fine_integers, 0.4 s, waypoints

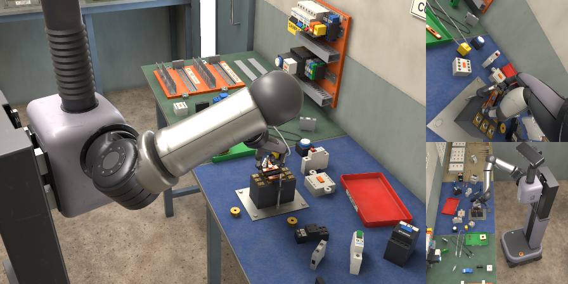R 486 -62 92, 0 0 -100, 97 -25 0, 25, tips 13 13 104, 13 64 105, 5 37 56, -8 34 51. Base. Camera -148 -757 792, 46 70 -55, 83 -55 0
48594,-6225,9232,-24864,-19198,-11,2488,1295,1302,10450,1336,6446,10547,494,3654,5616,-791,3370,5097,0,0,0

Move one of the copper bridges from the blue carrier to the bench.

48611,-6219,9829,-24866,-19199,-7,992,1385,2680,10250,1449,5079,10327,594,3655,5377,-791,3370,4865,-1,11,3
